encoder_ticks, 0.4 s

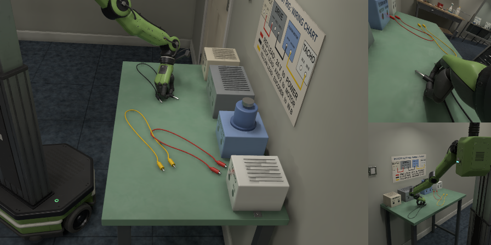R joints 23 29 26 -82 157, 303 -539 -5, 4 -23 -97, -99 -15 0, 2, tips 18 34 106, 19 58 107, 6 44 64, -10 42 57. Torso joints 896. Base. Camera -805 -1252 857, 70 39 -60, 55 -83 9
2312,2378,2346,1117,3832,2,18,34,106,19,58,107,6,44,64,-10,42,57,896,0,0,2048

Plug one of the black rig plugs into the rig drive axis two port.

2278,2392,2457,1002,3825,0,19,43,102,20,47,103,6,45,63,-10,43,56,896,0,0,2048
